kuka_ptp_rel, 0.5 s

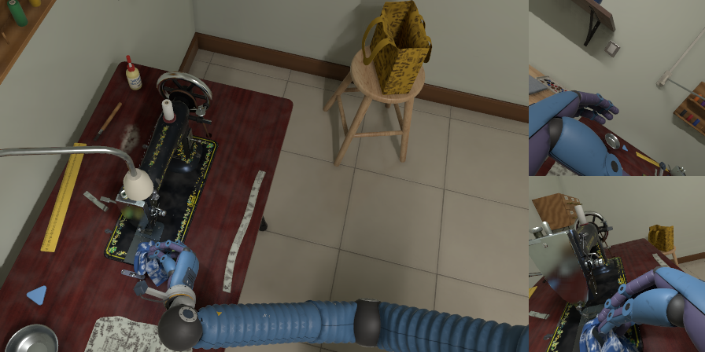R joints 46 12 -22 89 -41 -104 130, 909 -339 825, 75 -34 -56, -41 -91 1, 0, tips 14 31 144, 24 42 143, 6 45 143, -10 42 138. L joints 37 -2 -6 141 16 -86 82, 635 72 1117, 51 -85 -15, -86 -51 -4, 116, tips 15 27 139, 23 -111 142, 6 -111 142, -11 -111 137. Torso joints 262. Camera 620 5 1929, 8 -48 -87, -97 -24 5

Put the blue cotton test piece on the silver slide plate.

R: PTP_REL {A1 2.62, A2 -1.61, A3 -0.12, A4 -9.21, A5 0.15, A6 4.78, A7 4.19}
R: SET_thumb({thumb_x 0.6, thumb_y 4.8, thumb_z -1.0})
R: SET_index({index_x -1.1, index_y -2.5, index_z -1.3})
R: SET_middle({middle_x 0.2, middle_y -1.2, middle_z -0.7})
L: PTP_REL {A1 -0.10, A2 0.01, A3 0.00, A4 0.04, A5 0.01, A6 0.05, A7 -0.01}
